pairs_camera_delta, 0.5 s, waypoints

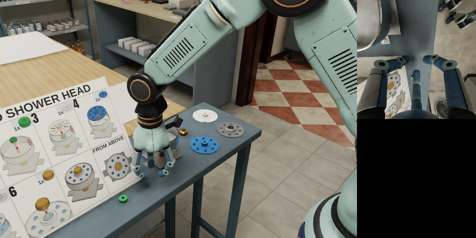R -69 135 790, -1 85 52, 20 52 -83, 34, tips 0 -25 147, 21 12 146, -21 12 147. Base. Camera 590, 1 -85 -53

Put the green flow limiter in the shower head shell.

position x=-37 y=+22 z=-19 rotation rx=-0.1 ry=+23.2 rz=+14.7 grip=-1 index index_x=+0 index_y=+0 index_z=+1 middle middle_x=+0 middle_y=+0 middle_z=+1
